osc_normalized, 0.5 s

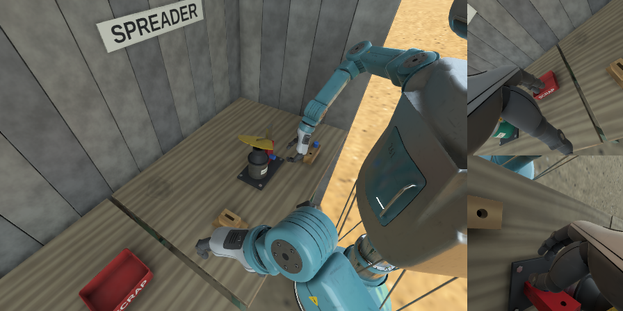R 351 -316 80, 53 -29 -80, -16 89 -43, 36, tips 15 21 124, 24 72 125, 6 72 125. L 490 279 321, 0 0 -100, -98 21 0, 96, tips 15 12 123, 21 -106 124, 4 -106 125. Base. Camera 438 451 784, 16 -70 -69, -98 -18 -4

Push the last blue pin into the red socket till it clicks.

[-0.244, -0.195, 0.059, 0.135, 0.560, 0.107, 0.24, 0.000, 0.000, 0.000, 0.000, 0.000, 0.000, 0.000, 0.000, 0.000, 0.000, 0.000, 0.000, 0.000, 0.000, 0.000, -1.00, 0.000, 0.000, 0.000, 0.000, 0.000, 0.000, 0.000, 0.000, 0.000, 0.000, 0.000, 0.000]
